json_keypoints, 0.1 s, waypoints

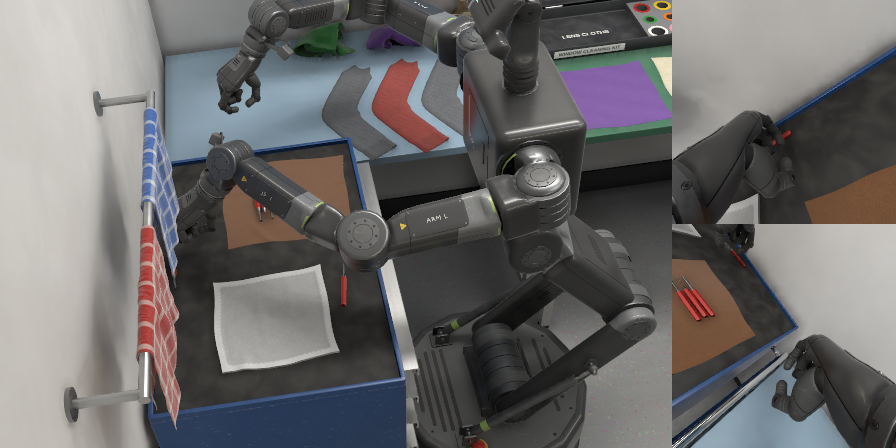R 550 -310 1043, 0 0 -100, 91 42 0, 8, tips 18 30 107, 18 64 108, 7 43 74, -9 40 65, -21 39 59. L 676 32 1002, 0 0 -100, -100 -9 0, 11, tips 17 -29 107, 18 -66 108, 6 -43 74, -10 -40 66, -21 -39 59. Base. Camera 474 1300 2286, -5 -70 -72, -99 13 -6
{"right": {"points": [550.5, -309.7, 1162.7, 537.5, -316.0, 1042.7, 563.1, -304.2, 1042.6], "thumb": [17.5, 30.3, 106.6], "index": [17.6, 63.5, 107.8], "middle": [6.6, 43.4, 74.1], "ring": [-9.5, 40.3, 65.5], "little": [-21.3, 39.3, 59.3]}, "left": {"points": [676.6, 32.2, 1122.2, 660.8, 31.1, 1002.2, 691.5, 33.8, 1002.1], "thumb": [17.5, -28.7, 106.7], "index": [17.9, -65.7, 107.9], "middle": [6.5, -43.4, 73.9], "ring": [-9.9, -40.1, 65.8], "little": [-21.0, -38.9, 59.3]}, "base": [0.0, 0.0, 0.000]}

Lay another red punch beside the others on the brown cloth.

{"right": {"points": [551.1, -309.9, 1163.1, 538.1, -316.1, 1043.2, 563.6, -304.4, 1043.1], "thumb": [17.5, 30.4, 106.6], "index": [17.4, 64.1, 107.6], "middle": [6.5, 43.4, 73.9], "ring": [-9.5, 39.9, 64.6], "little": [-21.1, 39.3, 59.3]}, "left": {"points": [720.0, 64.3, 1119.5, 704.2, 63.3, 999.6, 735.2, 64.9, 999.5], "thumb": [17.5, -28.5, 106.7], "index": [17.9, -65.8, 107.9], "middle": [6.5, -43.4, 74.0], "ring": [-9.9, -40.2, 65.8], "little": [-20.7, -38.9, 59.3]}, "base": [-0.1, -0.3, 0.000]}
